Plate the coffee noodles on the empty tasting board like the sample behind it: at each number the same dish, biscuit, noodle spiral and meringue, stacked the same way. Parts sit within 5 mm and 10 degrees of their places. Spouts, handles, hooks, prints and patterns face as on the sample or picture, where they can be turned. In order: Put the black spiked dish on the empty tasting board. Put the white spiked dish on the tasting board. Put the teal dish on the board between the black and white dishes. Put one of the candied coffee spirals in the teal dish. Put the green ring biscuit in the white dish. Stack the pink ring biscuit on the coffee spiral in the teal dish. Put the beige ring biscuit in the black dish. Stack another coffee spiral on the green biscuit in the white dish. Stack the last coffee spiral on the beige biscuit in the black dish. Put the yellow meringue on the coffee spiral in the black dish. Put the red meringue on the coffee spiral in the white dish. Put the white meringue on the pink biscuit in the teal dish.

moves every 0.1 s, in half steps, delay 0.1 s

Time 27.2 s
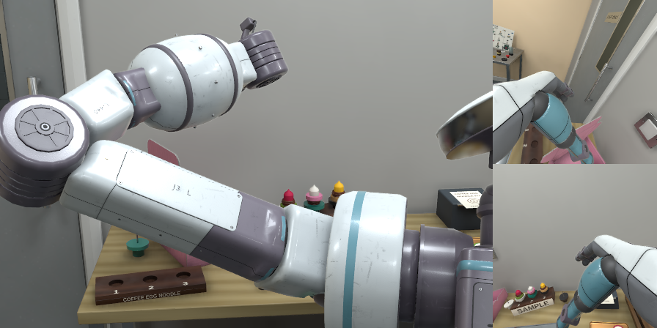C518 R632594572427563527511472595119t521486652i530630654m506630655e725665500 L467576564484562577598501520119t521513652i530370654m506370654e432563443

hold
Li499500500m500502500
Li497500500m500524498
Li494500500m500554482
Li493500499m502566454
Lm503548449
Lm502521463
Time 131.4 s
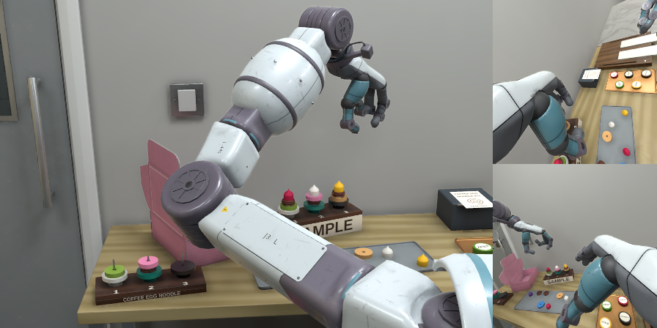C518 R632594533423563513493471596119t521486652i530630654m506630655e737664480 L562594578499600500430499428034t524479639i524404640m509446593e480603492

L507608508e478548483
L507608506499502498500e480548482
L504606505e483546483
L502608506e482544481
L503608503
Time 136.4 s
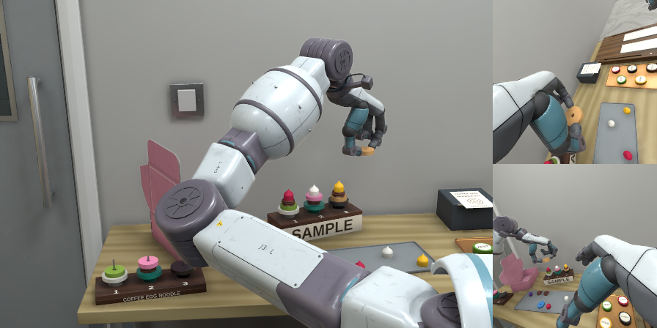C518 R632594533423563513493471596119t521486652i530630654m506630655e737664480 L562604581500600500433500426021t524471633i525414635m509446588e478609490

L466418490500484500500e500452494
L447442484500474500500
L433470481500468500500
L427494479500466500500
L426500479501464502500
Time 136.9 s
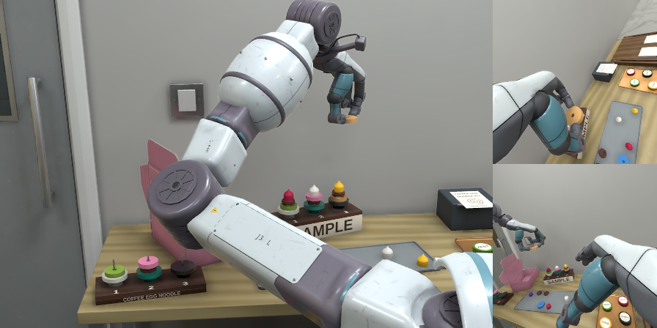C518 R632594533423563513493471596119t521486652i530630654m506630655e737664480 L550587577500600500450500414021t524471633i525414635m509446588e476599487

L427500479501464502500
L429500478500464500500
L429500478498464501500e468496457
L426500479498464501500e468496455
L426500479500466500500
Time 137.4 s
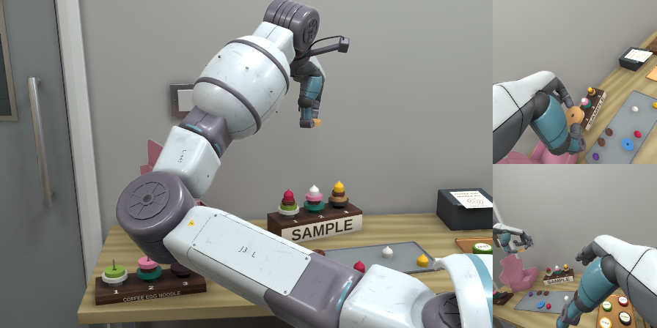C518 R632594533423563513493471596119t521486652i530630654m506630655e737664480 L532588571500600500479500402021t524471633i525414635m509446588e466600475

L427498477501466502500
L427500477499464503500
L427500479498464501500
L428500481500464500500
L428500481501464502500e480500465
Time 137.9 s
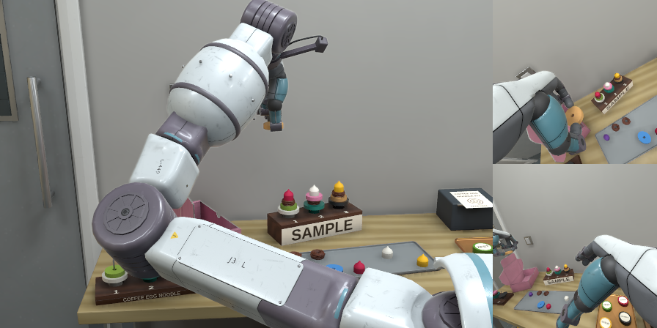C518 R632594533423563513493471596119t521486652i530630654m506630655e737664480 L509587565501600500515500401021t524471633i525414635m509446588e459601465

Re498500501 L427500479499464503500
L429500476499466503500
L427502479498466501500e488498475
L428498481500464500500
L427498477501464502500
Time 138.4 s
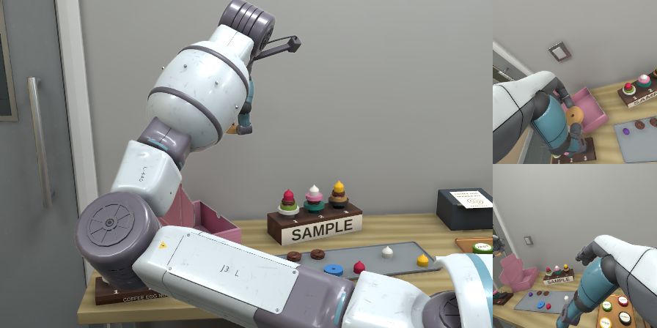C518 R632594533423563513493471596119t521486652i530630654m506630655e737665480 L489588559501600500547500412021t524471633i525414635m509446588e455601457

L427498479501464502500
L426502479499464503500
L428512481499466503500
L435526480498468501500
L449558485500476500500
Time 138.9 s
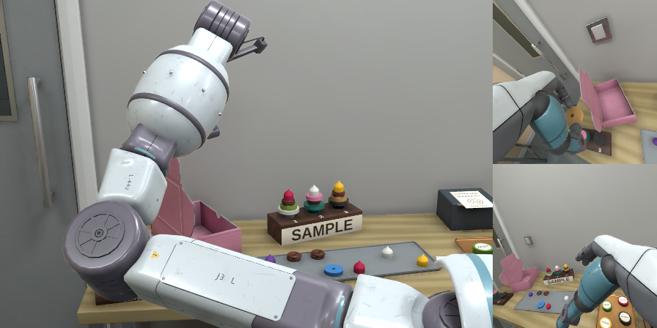C518 R632594533423563513493471596119t521486652i530630654m506630655e737665480 L470589553500600500574500432021t524471633i525414635m509446588e452602451

L467590491501484502500e481522451
L481606495499490503500
L490606495500494500500
L493606498
L495606498500498500500
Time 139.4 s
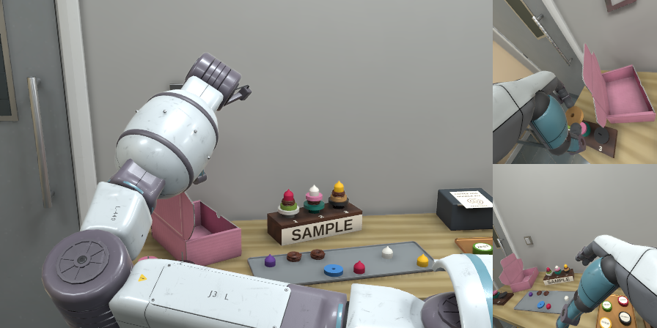C518 R632594533423563513493471596119t521486652i530630654m506630655e737665481 L462614551500600500581501442021t524471633i525414635m509446588e447609439

L497606499
L497604499
L498594501
L500582500
L500560500
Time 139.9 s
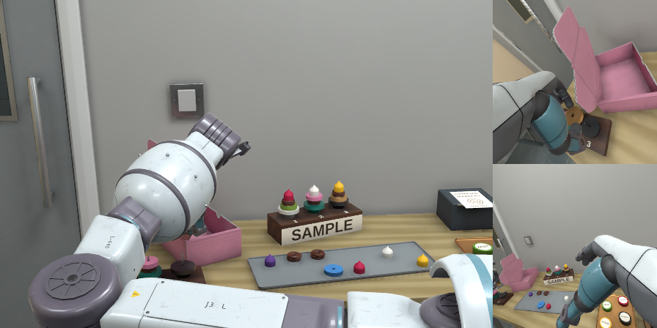C518 R632594533423563513493471596119t521486652i530630654m506630655e737665481 L462642551499600500582501443021t524471633i525414635m509446588e445613430

L500540500
L500518500
hold
hold
hold
L499502503
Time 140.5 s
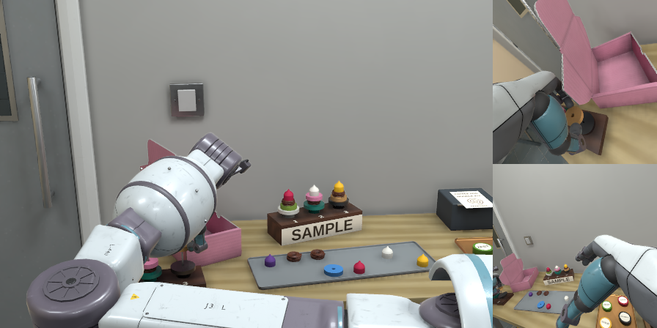C518 R632594533423563513493471596119t521486652i530630654m506630655e737665481 L462649551499600500582501443021t524471633i525414635m509446588e444614428

L498506505499498498500
L498510505
L500514504500500500500
L501518502
L500522500
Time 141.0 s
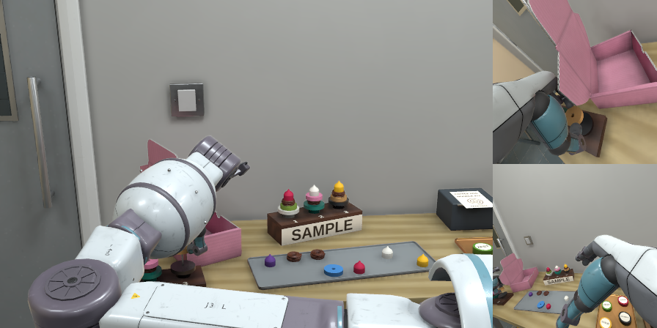C518 R632594533423563513493471596119t521486652i530630654m506630655e737665481 L461651552500600500582500443021t524471633i525414635m509446588e444614428

L500528500
L500532500
L500530500
L500522500
L500510500
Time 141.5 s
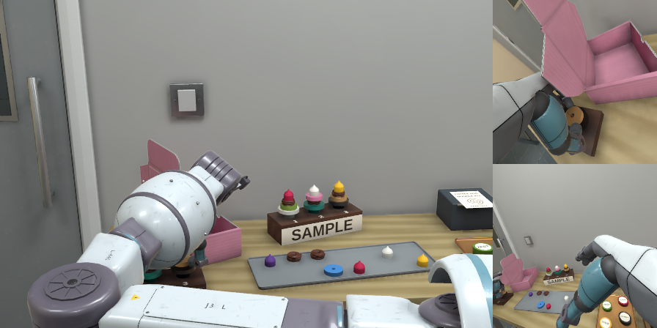C518 R632594533423563513493471596119t521486652i530630654m506630655e737665481 L461659552500600500582500443021t524471633i525414635m509446588e444615427

hold
L500500500
hold
Lt499499500
Lt500499500i500501500
Lt500501500i500499500
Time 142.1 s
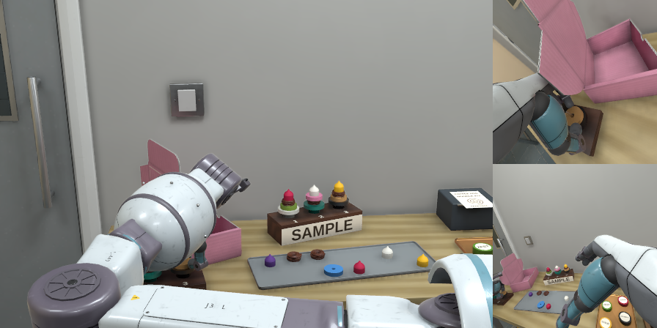C518 R632594533423563513493471596119t521486652i530630654m506630655e737665481 L461660552500600500582500443021t524471634i525414635m509446588e444615427

hold
Lt500502500i500499500
Li500499500
Lt500503500i499497500
Lt500504501i499495500
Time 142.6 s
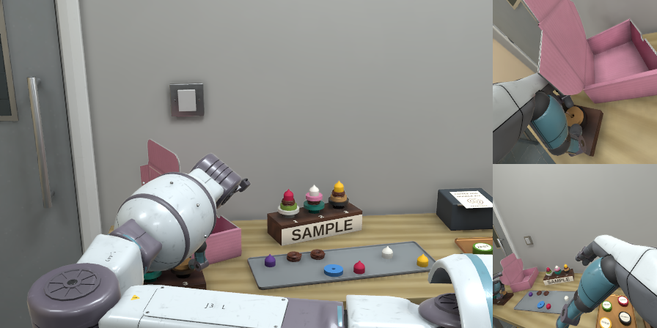C518 R632594533423563513493471596119t521486652i530630654m506630655e737665481 L461660552500600500582500443024t524473634i525412635m509446588e444615427

Lm500500501
Lt501501500m500500503
L500498500t500501501i499498502m500500504
L500486500
L500470500m500500502
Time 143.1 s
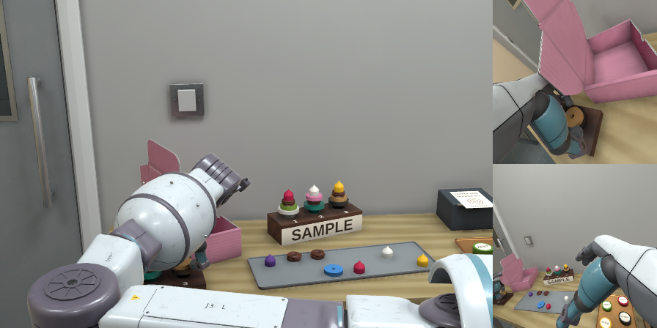C518 R632594533423563513493471596119t521486652i530630654m506630655e737665481 L461659552500600500582500443030t524477635i524407636m509446591e444615427

L500446500
L500424500m500500501
L500406500
L500396500e504484522
L500402500e506484526
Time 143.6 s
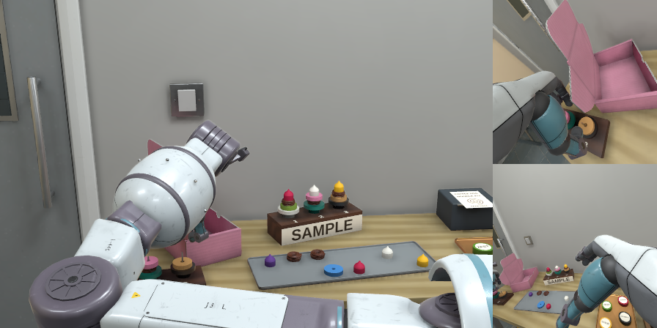C518 R632594533423563513493471596119t521486652i530630654m506630655e737665481 L461640552500600501582500443031t524477635i524406637m509446593e445614430

Re502500499 L500416500e506486526
L500440500
L501458502
L500480500
hold
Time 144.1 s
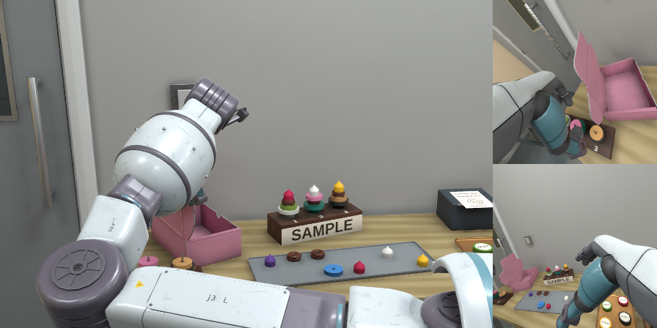C518 R632594533423563513493471596119t521486652i530630654m506630655e737664480 L461622552500600500582500443031t524477635i524406637m509446593e446611435

hold
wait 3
Lt500501502i500498503
Lt500507509i498491510
Lt502519516i498478515
Lt498529515i498471512
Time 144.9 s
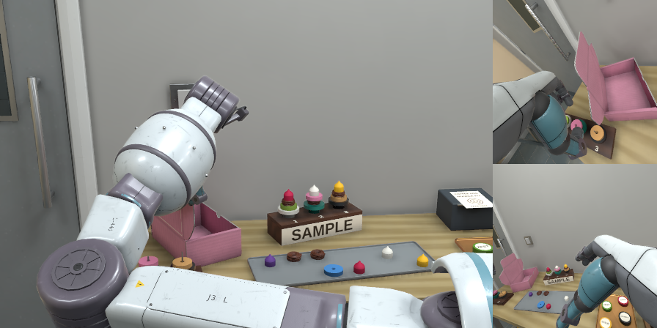C518 R632594533423563513493471596119t521486652i530630654m506630655e737664480 L461622551500600500582500443035t524479639i523403642m509446593e446611435

Lt500527508i500477505
Lt498517500
Lt498507498i500497499
Lt498503499
hold
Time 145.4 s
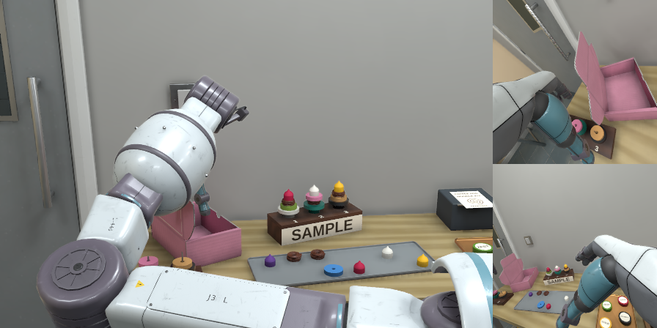C518 R632594533423563513493471596119t521486652i530630654m506630655e737664480 L461622551500600500582500443083t523512652i522372653m509446593e446611435

hold
Li500497499
L500492500
L500480500
L501458502
L503436501
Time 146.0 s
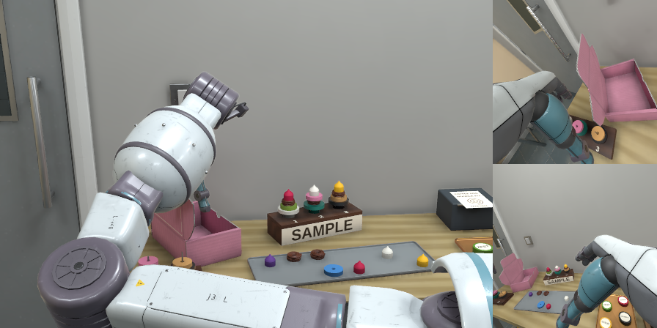C518 R632594533423563513493471596119t521486652i530630654m506630655e737664480 L461619551500600500582500443084t521514652i521372653m509446593e446610436

L508416503501504502500
Re501500502 L513402506499506503500e517472545
L525400510497510503500t500497501i500504501e522468556
L543406516496518506500t500493501i500507501e527464558
L561434524495526510500t500490501i500509501
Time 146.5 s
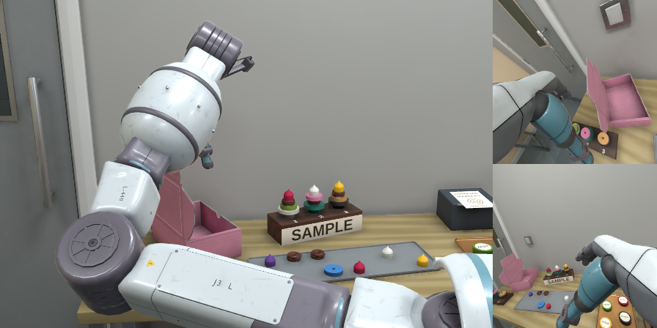C518 R632594533423563513493471596119t521486652i530630654m506630655e737664480 L465595553499600499578500438081t522512652i521376655m509446593e450605447

L574466530495530510500t500490500i500507499
L579490532495532510500t500490500i500504498
L579502532495534510500t500490500
L579502532495534510500t500489500i500504499
L581502531495534510500t500489500i500507500
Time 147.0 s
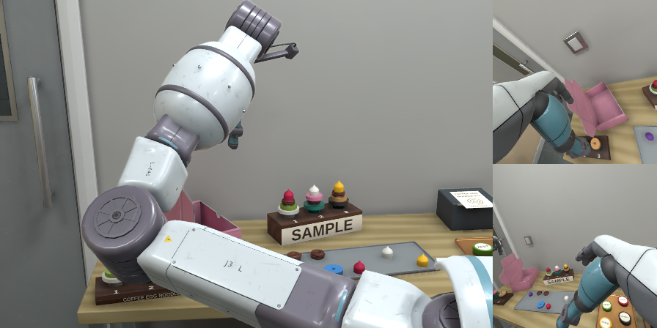C518 R632594533423563513493471596119t521486652i530630654m506630655e737664481 L485588561488599497556504418059t522496653i522388655m509446593e456600460

L582502530495534508500t500489500i500510500e523488536
L581502531495534508500t500489500i500511500e525484537
L581500531495534510500t500489500i500511500
L581502531495534510500t500502500i500501500
L576514531495532508500t499500500i500502500m500500498
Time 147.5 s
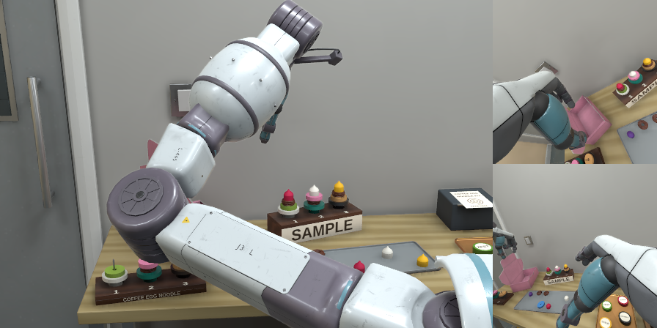C518 R632594533423563513493471596119t521486652i530630654m506630655e737664480 L507588570476597497527504404034t522479653i522403655m509446593e463597471

L568540527494530507500t500501500i500501500m500500501
L555568520496524506500t500496500i500505500m500500501e504520509
L535590514500516504500t500495500i500505500e490530495
L523602508501510502500t500499500i500501500e483536485
L513608506500508500500t500498500i500502500m500500498
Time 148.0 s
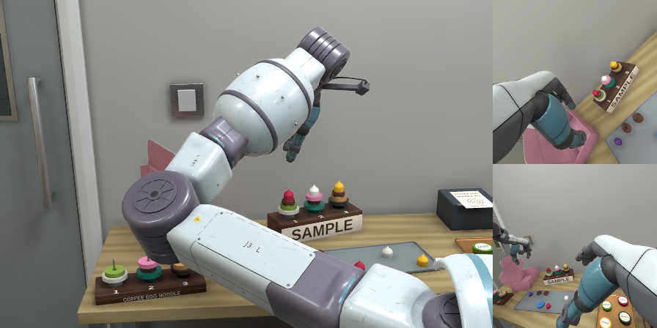C518 R632594533423563513493471596119t521486652i530630654m506630655e737664480 L522604576469595500505501400032t521478653i522406655m509446593e467601477

L510608503t500499500m500499500
L507608502497504499500t500499500m500499500
L505608502t500498500i500503500m500500499e484534480
L505608502500502500500t500499500i500501500m500500501e486530482
L502602499t500499500
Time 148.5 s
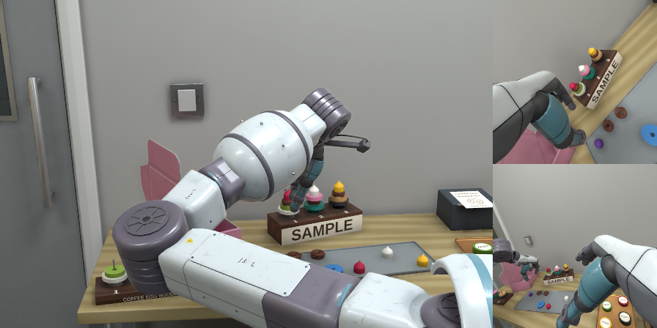C518 R632594533423563513493471596119t521486652i530630654m506630655e737664480 L524634577469595500501500400030t521477653i522409655m509445592e463611473

L502592499i500499500m500500501
L500574500
L500550500
L500528500
hold
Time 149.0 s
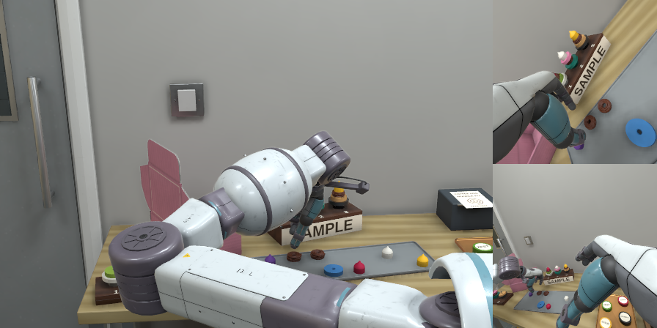C518 R632594533423563513493471596119t521486652i530630654m506630655e737664480 L524654577469595500500500400030t521477653i522408655m509445593e461619470

hold
hold
hold
L500514500
L499526498
L499534498e495504493
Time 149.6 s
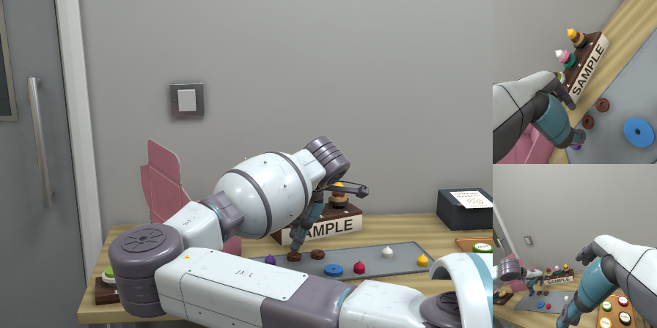C518 R632594533423563513493471596119t521486652i530630654m506630655e737664480 L524656577469595500500500400030t521477653i522408655m509445593e461619469

L500534500
L500530500
L500524500
hold
hold
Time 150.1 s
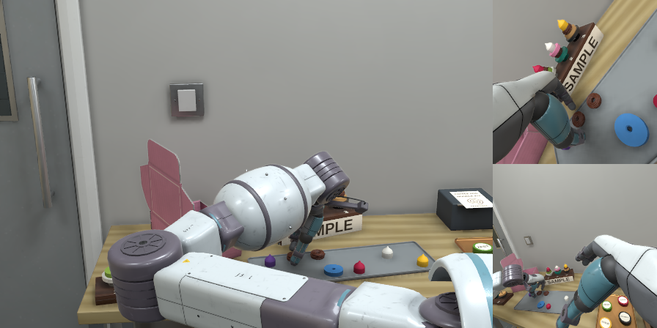C518 R632594533423563513493471596119t521486652i530630654m506630655e737664480 L524664577469595500500500400030t521477653i522408655m509445593e460621468

L502500499t500498500i500502500
Lt500495500i500505500
hold
Lt500495500i501505500
Lt500496500i501505500
Lt500496500i501505500
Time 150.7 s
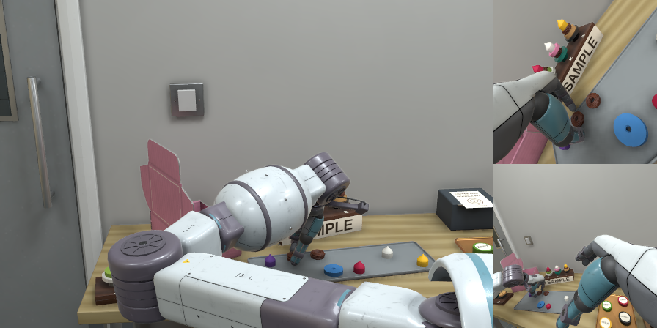C518 R632594533423563513493471596119t521486652i530630654m506630655e737664480 L525664577469595500500500400023t521473653i522412655m509446593e460621468

Lt500496500i500506500
Lt500496500
Lt500497499i500504499m500500499
Lm500500496
Lt500495499i501506499
